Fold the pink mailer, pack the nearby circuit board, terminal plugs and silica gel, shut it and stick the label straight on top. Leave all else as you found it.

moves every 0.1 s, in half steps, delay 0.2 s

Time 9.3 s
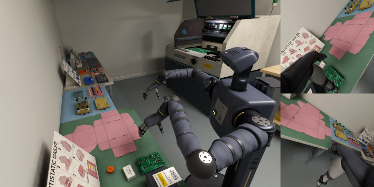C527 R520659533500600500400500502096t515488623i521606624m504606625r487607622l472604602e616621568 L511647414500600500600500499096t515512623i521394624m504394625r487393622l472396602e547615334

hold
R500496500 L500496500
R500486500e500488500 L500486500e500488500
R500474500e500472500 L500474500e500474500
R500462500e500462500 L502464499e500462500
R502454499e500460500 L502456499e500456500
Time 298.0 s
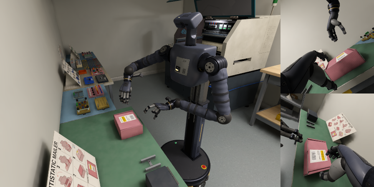C527 R471640503498600495477494403061t515509624i521584625m504584625r488585622l473587609e487607608 L514661476430568477564573522090t515506625i524401626m506401625r490459566l478461559e629651445

R483476537 L512456433501504496500
R492490515 L508468453499502498500
R497498503 L505484475
L502496493500500500500
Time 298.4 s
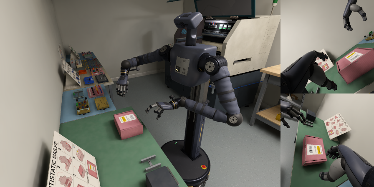C527 R467634512498600495477495403061t515509624i521584625m504584625r488585622l473587609e489601615 L517652462432570480567571520090t515505625i524401626m506401625r490459566l478461559e633642430

hold
hold
hold
hold
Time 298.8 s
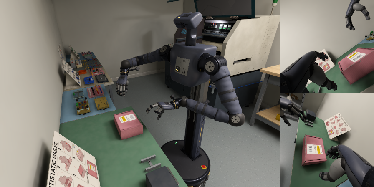C527 R467634512499600495477495403061t515509624i521584625m504584625r488585622l473587609e489601615 L517651461432570480567571520090t515505625i524401626m506401625r490459566l478461559e633641429

hold
L502500499
hold
L502500499
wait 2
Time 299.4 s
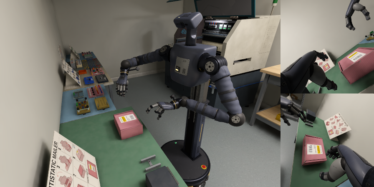C527 R467634512499600495477495403061t515509624i521584625m504584625r488585622l473587609e489601615 L517651461432570480567571520090t515505625i524401626m506401625r490459566l478461559e633641429

hold
hold
hold
hold
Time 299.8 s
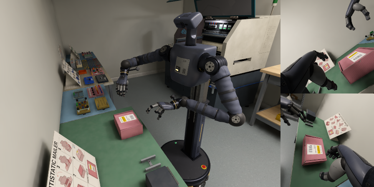C527 R467634512499600495477495403061t515509624i521584625m504584625r488585622l473587609e489602615 L517651461432570480567571520090t515505625i524401626m506401625r490459566l478461559e634641429

hold
hold
hold
hold
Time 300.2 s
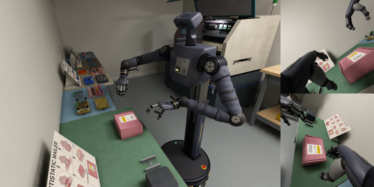C527 R467634512499600495477495403061t515509624i521584625m504584625r488585622l473587609e489602615 L517651461432570480567571520090t515505625i524401626m506401625r490459566l478461559e634641429

done
